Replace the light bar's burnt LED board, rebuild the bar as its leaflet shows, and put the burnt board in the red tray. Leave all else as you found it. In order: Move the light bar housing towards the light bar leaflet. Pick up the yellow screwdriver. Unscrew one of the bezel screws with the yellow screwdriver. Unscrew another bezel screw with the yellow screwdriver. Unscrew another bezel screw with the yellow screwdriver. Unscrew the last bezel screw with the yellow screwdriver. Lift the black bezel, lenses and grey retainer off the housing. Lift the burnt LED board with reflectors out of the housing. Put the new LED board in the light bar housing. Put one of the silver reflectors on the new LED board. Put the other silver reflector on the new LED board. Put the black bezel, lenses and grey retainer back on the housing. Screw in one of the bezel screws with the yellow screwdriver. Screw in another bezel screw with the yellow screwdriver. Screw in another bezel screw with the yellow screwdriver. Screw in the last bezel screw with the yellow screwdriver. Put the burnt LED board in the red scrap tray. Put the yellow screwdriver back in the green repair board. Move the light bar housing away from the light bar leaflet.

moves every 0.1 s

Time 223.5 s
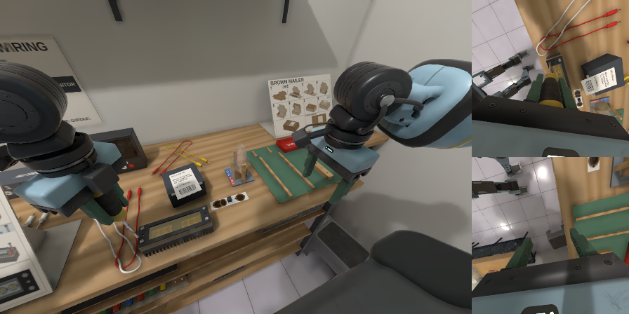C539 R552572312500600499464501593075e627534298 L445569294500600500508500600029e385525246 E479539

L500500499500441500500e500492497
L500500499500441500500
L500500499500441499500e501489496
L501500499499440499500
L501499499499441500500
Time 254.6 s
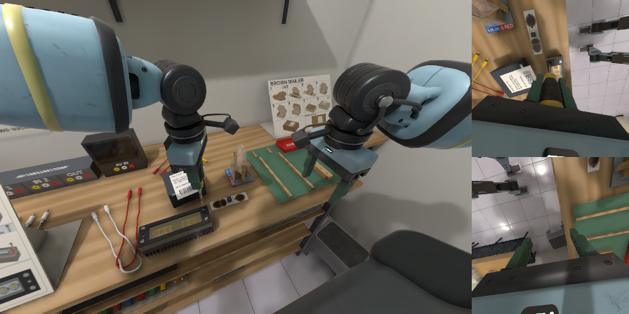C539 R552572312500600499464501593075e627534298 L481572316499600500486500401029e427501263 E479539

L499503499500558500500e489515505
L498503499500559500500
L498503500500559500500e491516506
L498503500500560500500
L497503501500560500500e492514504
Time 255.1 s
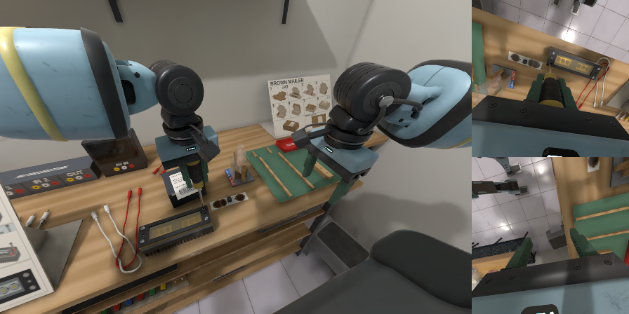C539 R552572312500600500464500593075e627534298 L481572315500600500410500456029e421509266 E479539

L497503501500560500500
L498503501500559501500e494513503
L498503501500559501500
L498503502500559501500e497513504
L498503502500560500500
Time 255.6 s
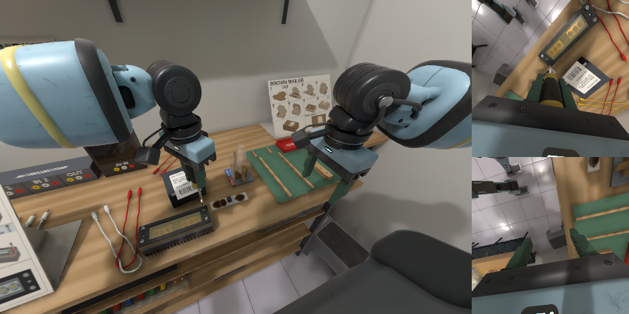C539 R552572312500600499464501593075e626534298 L480572316500600500428500569029e419516268 E479539

L498503502501559500500e497511503
L499503502501559500500
L499503502501560501500e499510503
L500503502501560501500
L500503502501560501500e501510504
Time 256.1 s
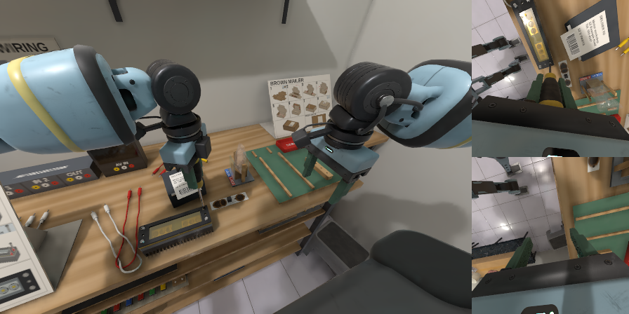C539 R552572312500600500464500593075e626534298 L480572316500600500529500596029e418521270 E479539

L500503502501559500500
L500504502500559500500e501509503
L501504501500559500500e500508502
L501504500501559500500e500507502
L501504500501560500500e499507502
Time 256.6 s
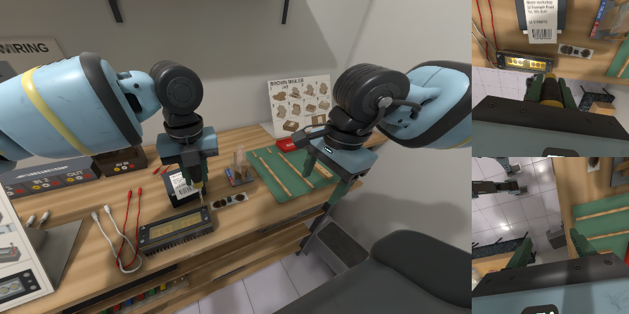C539 R552573312500600499464500593075e626534298 L481572317500600500599500517029e419525271 E479539

L501504500500559500500e500510502
L501504500500555500500e500509502
L500504500500535500500
L500504500500514500500
hold
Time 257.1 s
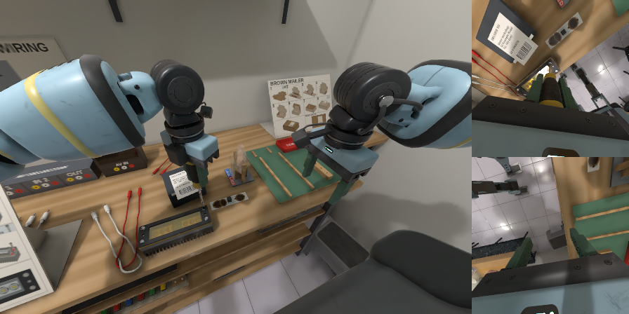C539 R552572312500600499464500593075e627534298 L481572316500600500584500446029e419528272 E479539

hold
L499498500500485500500
L499492501500468500500
L499488501500455500500e502489498
L500489500500446500500e503486498
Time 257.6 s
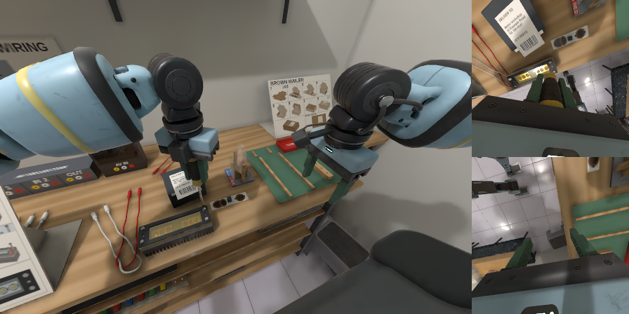C539 R552572312500600499464501593075e627534298 L481569316500600500599500484029e419525271 E479539

L499492500500442500500e501487497
L499496499500443499500e500488497
L499498498499444500500e499490496
L500498497499443500500
L500498497500443500500
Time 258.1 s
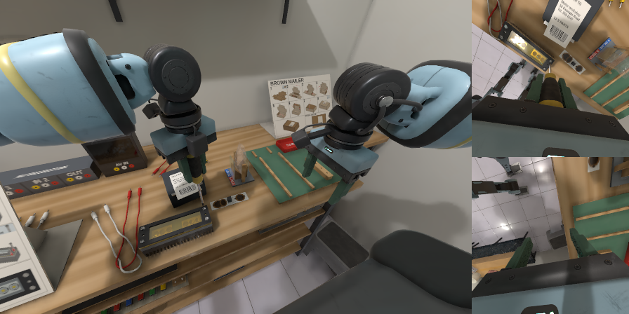C539 R552572312500600499464501593075e627534298 L481567316500600500561500579029e419520269 E479539

L500498496500444500500e498489495
L501498495500443500500e499486494
L501499494499443500500e499487494
L502500494499444500500e500489495
L502499495500444500500e501488495
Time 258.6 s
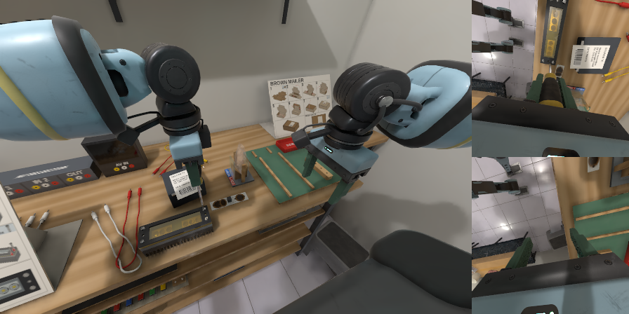C539 R552572312500600499464501593075e627534298 L481566313500600500460500592029e419513267 E479539

L503499494500443500500e502486494
L503499494500443499500e502486494
L503500494500443500500e503485493
L503500494499443500500e505485494
L503501495499443499500e506485494
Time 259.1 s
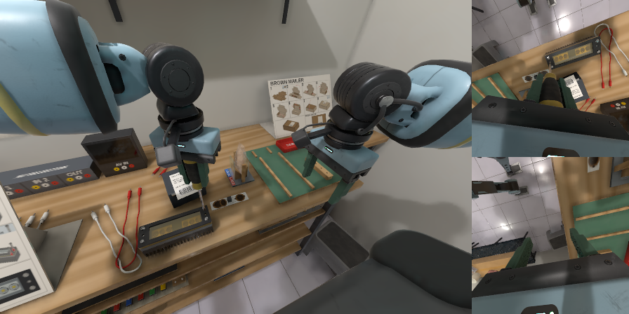C539 R552572312500600499464501593075e627534298 L483566310500600500400500510029e421506264 E479539

L503501496500443499500e506484493
L503501496500443500500e508484493
L503501496499443500500e510484493
L502501498499444500500e510484492
L502501499500443500500
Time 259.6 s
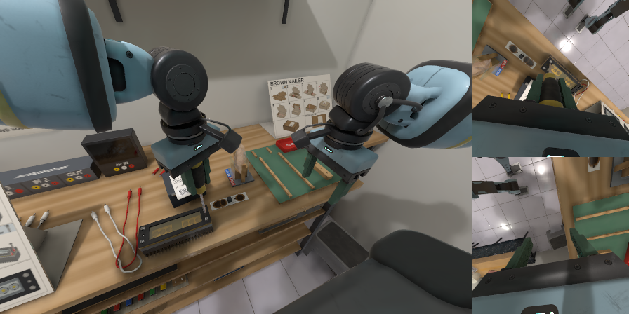C539 R552572312500600499464501593075e626534298 L484567308500600499444499417029e426497260 E479539

L502501499500443500500e513483491
L501501500500448500500
L500500501500467500500
L500500500500488500500
hold
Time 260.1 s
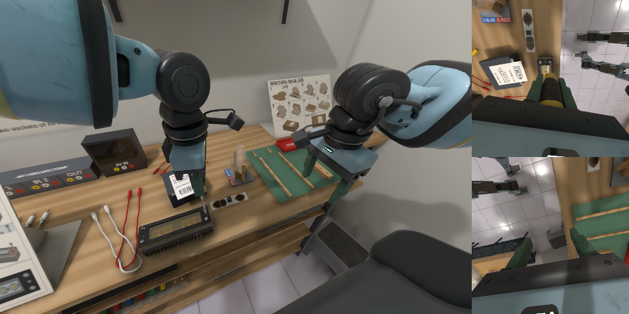C539 R552572312500600499464501593075e626534298 L484568308500600500513500401029e430491257 E479539

hold
L500500500500500500500
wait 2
L499507500e496506504
L499513500e492512507
L499510501
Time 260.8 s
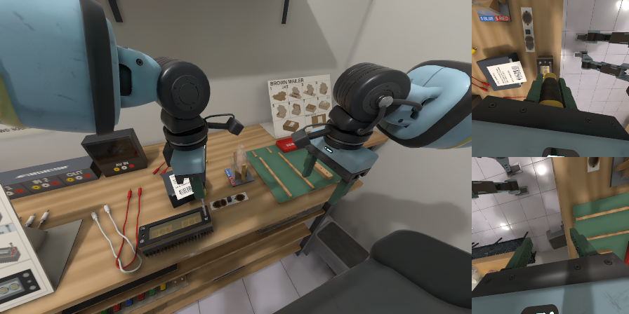C539 R552572312500600499464501593075e627534298 L484571308500600500513500401029e429494258 E479539

hold
L500501500
hold
L500501500500503500500
L499502500500519500500
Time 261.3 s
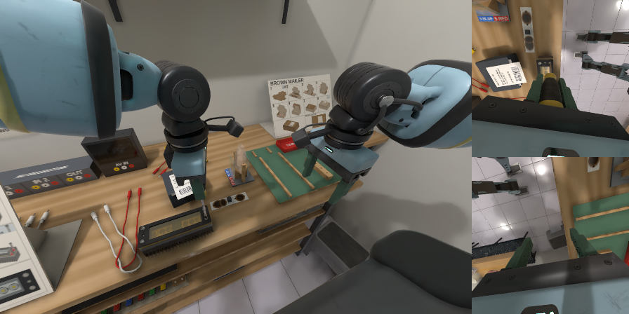C539 R552572312500600499464501593075e627534298 L484571308500600500512500401029e428495259 E479539

L499502500501536500500
L499502499501548500500e489513506
L499501500500554500500
L498501500500556500500e490516507
L498501500500557500500
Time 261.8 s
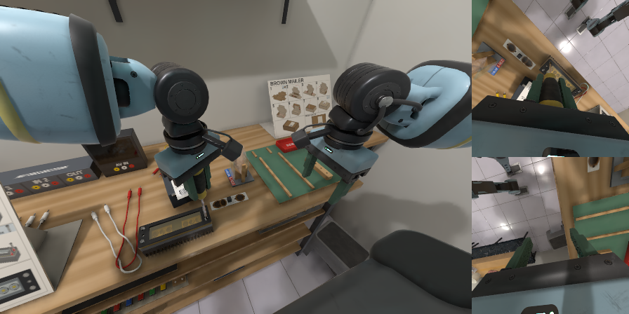C539 R552572312500600499464501593075e626534298 L484571308500600500439500421029e423502262 E479539

L498501500501556500500e492515506
L498501501501556501500
L498501501501557501500e494515506
L498501502501556501500
L498501502501556500500e495513504
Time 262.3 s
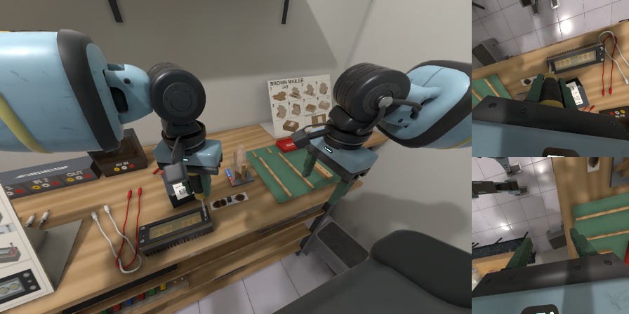C539 R552573312500600500464500593075e626534298 L483572308500600500403500525029e418511265 E479539

L498501502501556500500
L499502502501556501500e499512505
L499502502501556501500
L499502502501556500500e498512504
L499502502501556500500
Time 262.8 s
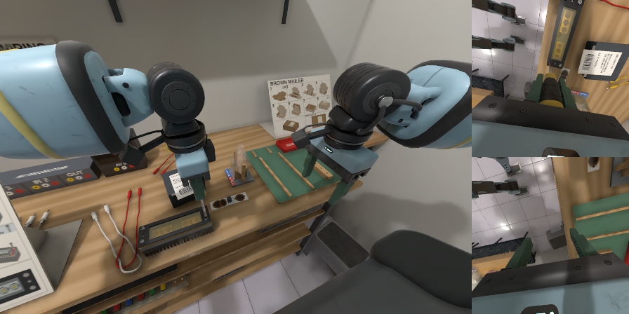C539 R552572312500600499464501593075e626534298 L483571308500600499474501596029e417518268 E479539

L500502502501556500500e500511504
L500502502501556500500
L501502501501556500500e500509503
L501502501501557500500
L501502501501557500500e500507502
